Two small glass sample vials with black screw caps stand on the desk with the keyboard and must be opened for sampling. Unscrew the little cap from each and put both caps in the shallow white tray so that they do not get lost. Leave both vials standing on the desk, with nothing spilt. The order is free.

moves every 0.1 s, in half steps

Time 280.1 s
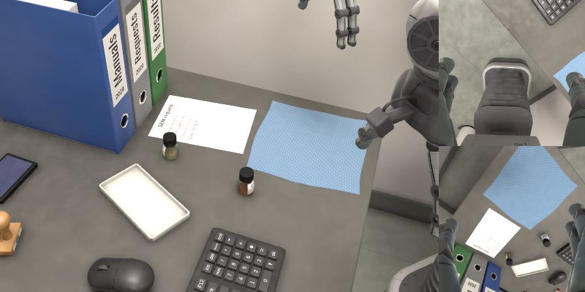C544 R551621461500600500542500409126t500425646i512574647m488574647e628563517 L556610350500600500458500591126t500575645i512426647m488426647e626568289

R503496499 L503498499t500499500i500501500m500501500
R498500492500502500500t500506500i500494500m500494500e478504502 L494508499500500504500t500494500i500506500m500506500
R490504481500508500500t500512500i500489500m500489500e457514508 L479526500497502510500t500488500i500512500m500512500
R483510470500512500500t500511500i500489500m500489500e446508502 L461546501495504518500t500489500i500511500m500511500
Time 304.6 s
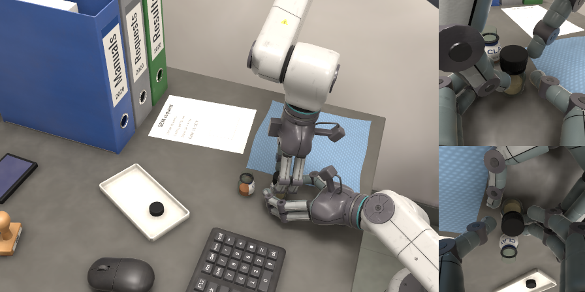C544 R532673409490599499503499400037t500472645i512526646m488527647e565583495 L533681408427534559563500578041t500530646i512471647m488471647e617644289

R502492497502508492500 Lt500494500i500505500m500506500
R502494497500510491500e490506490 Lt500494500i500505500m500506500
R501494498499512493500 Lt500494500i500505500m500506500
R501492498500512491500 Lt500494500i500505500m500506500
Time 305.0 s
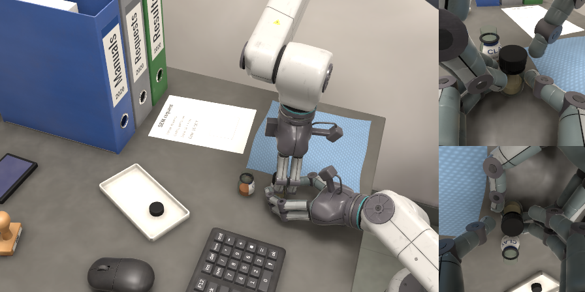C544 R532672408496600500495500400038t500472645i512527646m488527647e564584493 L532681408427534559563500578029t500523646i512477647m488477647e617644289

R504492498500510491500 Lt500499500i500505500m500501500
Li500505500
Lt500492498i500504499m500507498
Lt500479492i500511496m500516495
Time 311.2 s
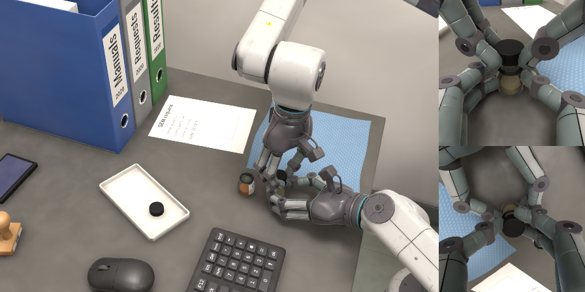C544 R532671407500600500420500440014t500483644i512511645m488518646e561595495 L533681408427535559563500578022t500519645i512481646m488478647e616644289

R502490501500476500500
hold
R503498499 Lt500476490i500520492m500523492
Lt500479491i500517493m500520493
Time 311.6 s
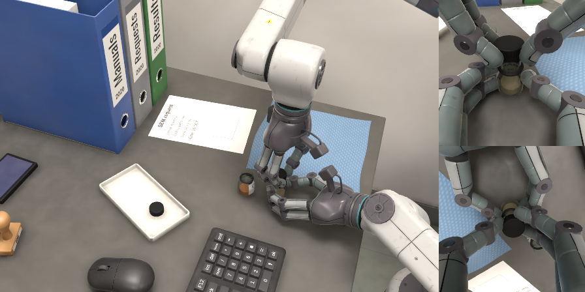C544 R532670407500600500423500436014t500483644i512511645m488518646e561595495 L533681408427534559563500578023t500519645i512481646m488478647e616644289

R503492499500502500500 Lt500484494i500513495m500515495
R500472500500516500500 Lt500494498i500505499m500505499
R491454500500536500500 Lt500500499i500499500m500499500
R463454500496556500500 Lt500501500i500499500m500499500
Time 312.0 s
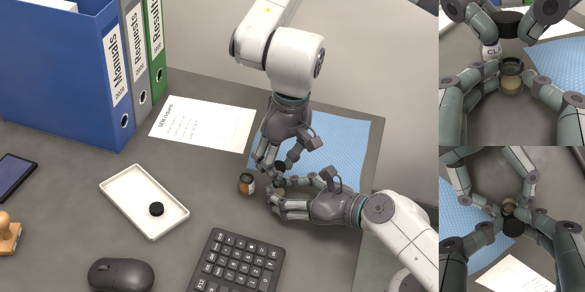C544 R530664407500600500413500451014t500483644i512511645m488518646e562593495 L533681408427534559563500578026t500522645i512479647m488477647e617644289

R431466500493568501500e490500485 Lt500501500i500498500m500498500
R404482503490574501500 Lt500501500i500498500m500498500
R393500502490572501500 Lt500505500i500495500m500495500
R390506500491572504500 Lt500512500i500490500m500491500
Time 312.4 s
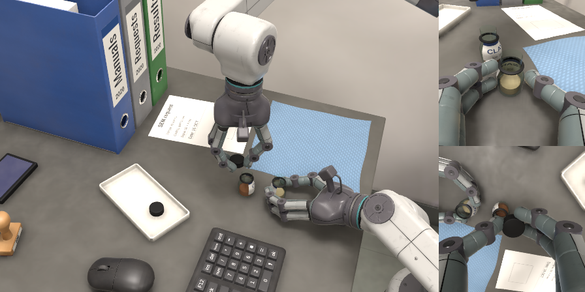C544 R508662407498600493400498504014t500483644i512511645m488518646e560593492 L532681408427535559563500578033t500525646i512476647m488473647e617644289

R390504500492572507500 Lt500516500i500485500m500486499
R393504502492570509500e475506456 Lt500516500i500484500m500486499
R393506502494570510500i500484493m500474487e473510450 L505492498
R392508501494570510500 L510476494
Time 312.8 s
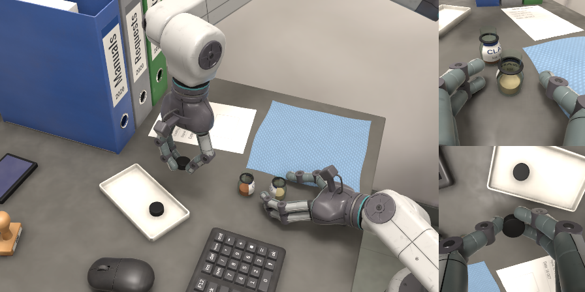C544 R484664407488599491417495555014t500483644i512511646m488518646e555594483 L533680407427534559563500578065t500542646i512460647m488459646e617644289

R397508499496566511500 L513456489
R418518499497550510500 L521438484
R441532499499530506500 L523430479
R463556500500516504500 L517428466
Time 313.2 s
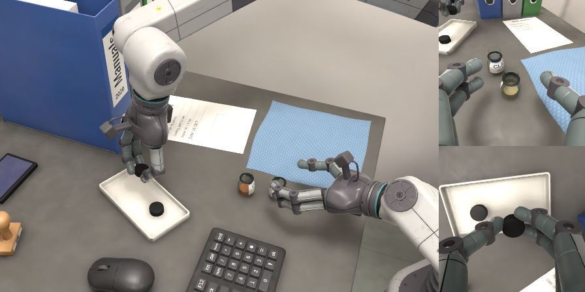C544 R466670407481598495439493579014t500483644i512511646m488518646e550596471 L537667403427534559563500578068t500543646i512458647m488458646e617638284

R480564498 L508436454e515438460
R493556501e489538480 L502442444e520434456
R500534500 L499448444
R504518500 L499462453
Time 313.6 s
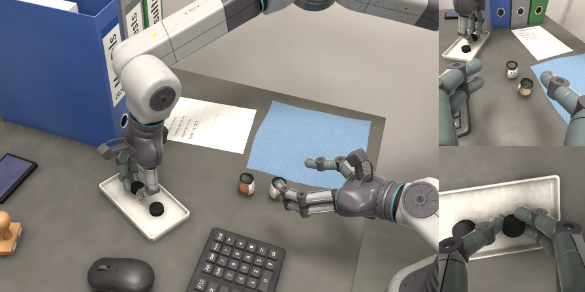C544 R464681407480598495440492580014t500483644i512511646m488518646e548602469 L537656392427534559563500578068t500543646i512458647m488458646e622626275

L499470465
L501484482
hold
hold
hold
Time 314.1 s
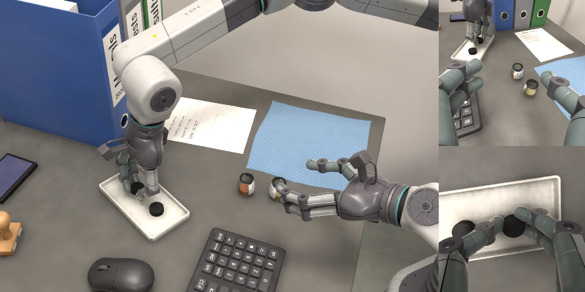C544 R464681407480598495440492580014t500483644i512511646m488518646e548602469 L536653388427534559563500578068t500543646i512458647m488458646e624621272

Rt500519492i500488495m500479491 L503498499
Rt500507498i500496499m500493498
Rt500499500i500501500m500501500
Rt500499500m500501500
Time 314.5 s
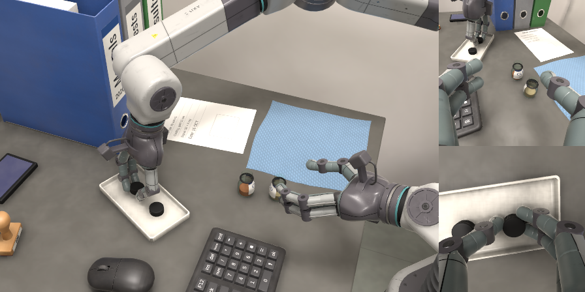C544 R464681407480598495440492580018t500482644i512514647m488520646e548602469 L536653388427534559563500578068t500543646i512458647m488458646e624621272

Rt500498500i500500499m500501500
Rt500497500i500501499m500501500
Rt500496500i500502499m500503500
Rt500496500
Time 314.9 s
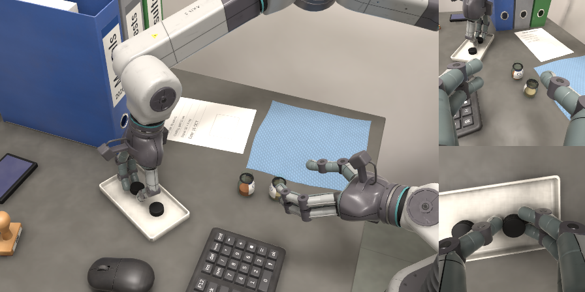C544 R464681407480598495440492580021t500480644i512515646m488522646e548602469 L536653388427534559563500578068t500543646i512458647m488458646e624621272

Rt500496501i500502500m500503500
Rt500496501i500501500m500503500
R504494500t500496501
R504480500m500499500
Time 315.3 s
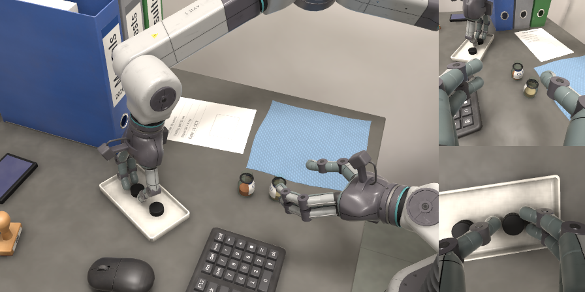C544 R464681407480598495440492580026t500477644i512516646m488524646e548602469 L536653388427534559563500578068t500543646i512458647m488458646e624621272

R505460498m500497500
R512436500t500500501i500505500m500498500
R521424503i500506501
R538424510
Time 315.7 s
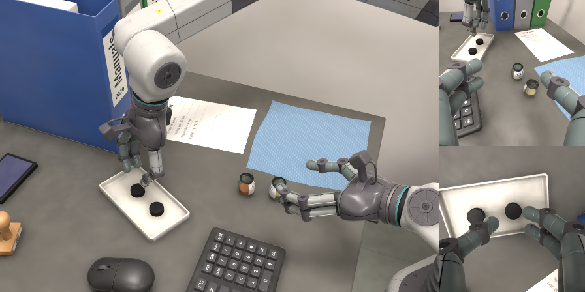C544 R467668408480598495440492580028t500476645i512521646m488522646e550596471 L536653388427534559563500578068t500543646i512458647m488458646e624621272

R553430512e520476539
R561440514
R563454515i500501500
R555464513t500499500
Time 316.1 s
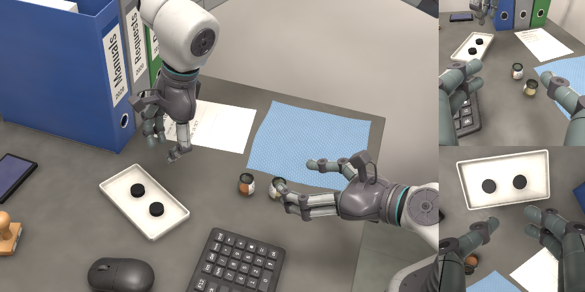C544 R480657411480598495440492580029t500477645i512522647m488522646e556590483 L536653388427534559563500578068t500543646i512458647m488458646e624621272

R542472508
R525482505
hold
hold
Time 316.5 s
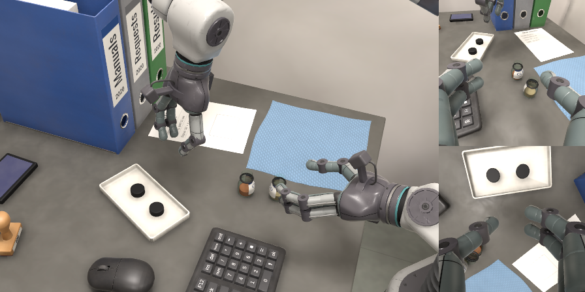C544 R484654412480598495440492580030t500476645i512523647m488522646e558588487 L536653388427534559563500578068t500543646i512458647m488458646e624621272

hold
hold
hold
hold
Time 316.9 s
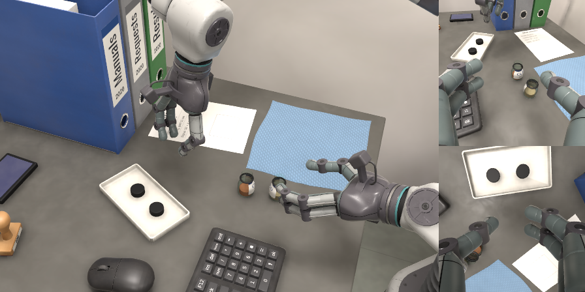C544 R484654412480598495440492580030t500476645i512523647m488522646e558588486 L536653388427534559563500578068t500543646i512458647m488458646e624621272

hold
hold
hold
hold
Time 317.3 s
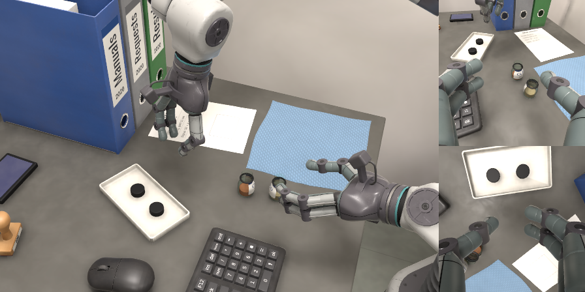C544 R484654412480598495440492580030t500476645i512523647m488522646e558589486 L536653388427534559563500578068t500543646i512458647m488458646e624621272

done
